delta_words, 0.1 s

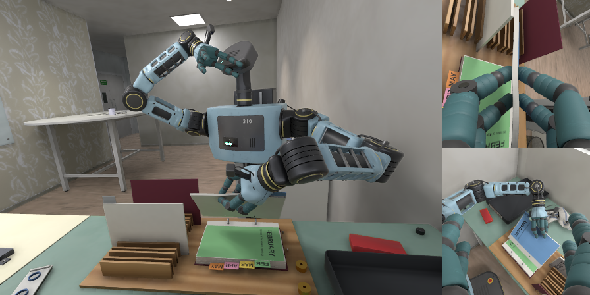R 8 -85 703, 50 49 -71, -78 -9 -62, 112, tips 19 -66 131, 19 66 131, -19 66 131, -19 -66 131. L 2 249 474, -61 57 55, 10 -63 77, 0, tips 18 6 130, 19 -8 131, -19 -7 130, -19 7 130. Base. Camera 438, -2 24 97, 100 6 0

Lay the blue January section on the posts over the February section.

R right 0 L right 1 down 27 near 5 tipaway 16 cw 1 tipright 2t500478486i500536473m500535474r500465474 B500500500
